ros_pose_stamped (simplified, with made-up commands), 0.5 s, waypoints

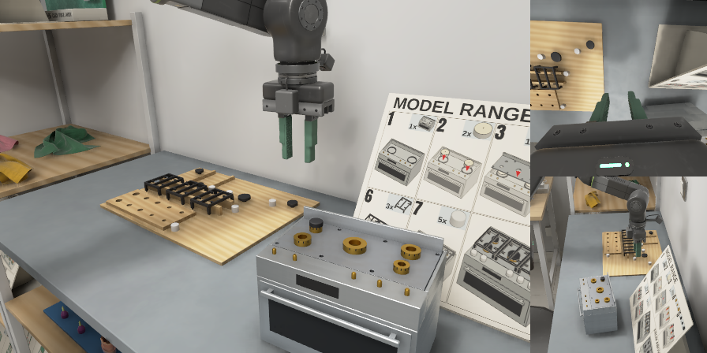R 620 -345 170, 0 0 -100, -5 -100 0, 33. Base. Camera 5 -650 393, 80 49 -36, 51 -86 -4
pose: {position: {x: 0.6201, y: -0.3451, z: 0.1699}, orientation: {x: 1.000, y: -0.026, z: -0.002, w: 0.001}}
gripper: {position: 0.0334}
base: {forward: 0.0000, left: 0.0000, turn_left: 0.000}

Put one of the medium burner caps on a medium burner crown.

pose: {position: {x: 0.7081, y: -0.2893, z: 0.1222}, orientation: {x: 1.000, y: -0.026, z: 0.000, w: 0.000}}
base: {forward: -0.0001, left: 0.0000, turn_left: 0.000}
